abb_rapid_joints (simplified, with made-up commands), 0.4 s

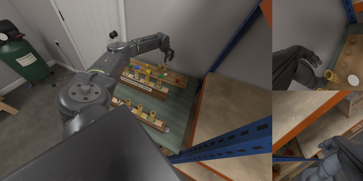R joints 111 127 -132 125 -76 56 -141, 264 -330 105, -14 87 -48, 76 -21 -62, 81, tips 13 -10 103, 18 89 104, 3 90 105, -11 90 102, -24 88 86. L joints 70 51 -70 54 79 -49 -2, 664 433 120, -1 0 -100, -100 5 1, 32, tips 12 -17 105, 20 -62 106, 5 -62 105, -8 -34 55, -18 -33 50. Torso joints 792. Base. Head 53 53. Camera 97 59 594, 36 49 -80, 80 -60 0
T_ROB_R: MoveAbsJ [110.6,126.5,-131.6,125.4,-75.8,56.5,-140.7], v10, fine, tool0;
T_ROB_R: g_MoveTo 80.6;
T_ROB_R: Set_thumb [12.5,-10.4,103.3];
T_ROB_R: Set_index [17.7,89.0,104.3];
T_ROB_R: Set_middle [3.3,89.6,105.3];
T_ROB_R: Set_ring [-10.5,89.9,102.2];
T_ROB_R: Set_little [-23.7,87.9,85.8];
T_ROB_L: MoveAbsJ [69.7,50.6,-70.0,53.9,78.8,-49.0,-1.9], v10, fine, tool0;
T_ROB_L: g_MoveTo 31.8;
T_ROB_L: Set_thumb [12.4,-17.3,105.0];
T_ROB_L: Set_index [19.6,-61.5,106.0];
T_ROB_L: Set_middle [4.9,-62.0,105.4];
T_ROB_L: Set_ring [-8.2,-34.0,55.4];
T_ROB_L: Set_little [-17.6,-33.1,49.7];
Set_torso [792.2];
Set_base [0.0,0.0,0.0];
Set_head [53.4,52.7];

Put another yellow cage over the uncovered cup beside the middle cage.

T_ROB_R: MoveAbsJ [110.6,126.5,-131.7,125.3,-75.7,56.5,-140.7], v10, fine, tool0;
T_ROB_L: MoveAbsJ [68.9,50.3,-70.3,53.6,78.1,-47.6,-1.3], v10, fine, tool0;
T_ROB_L: g_MoveTo 32.0;
T_ROB_L: Set_thumb [12.4,-17.1,105.0];
T_ROB_L: Set_middle [4.9,-61.5,105.4];
T_ROB_L: Set_ring [-8.4,-34.4,54.6];
T_ROB_L: Set_little [-17.9,-33.2,49.7];
Set_base [0.0,0.1,0.0];
